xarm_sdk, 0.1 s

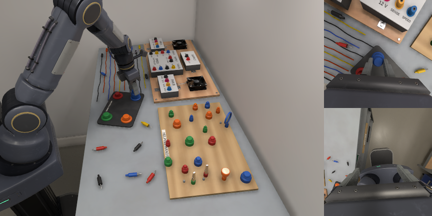R 303 54 324, 0 0 -100, 0 -100 0, 110. L -122 589 55, -1 14 -99, 100 8 1, 30. Base. Camera 711 337 671, -70 32 -64, 44 90 -3
right.set_servo_cartesian([303.4, 54.0, 324.2, 179.9, 0.1, 0.0])
right.set_gripper_position(850)
left.set_servo_cartesian([-122.1, 589.4, 54.8, 179.6, -8.3, 94.7])
left.set_gripper_position(236)
base.move(0.0, 0.0, 0.0)

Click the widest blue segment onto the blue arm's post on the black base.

right.set_servo_cartesian([303.5, 53.7, 324.1, 180.0, 0.1, 0.0])
left.set_servo_cartesian([-121.8, 589.0, 44.3, 179.7, -8.4, 94.7])
left.set_gripper_position(0)
base.move(0.1, 0.1, 0.0)
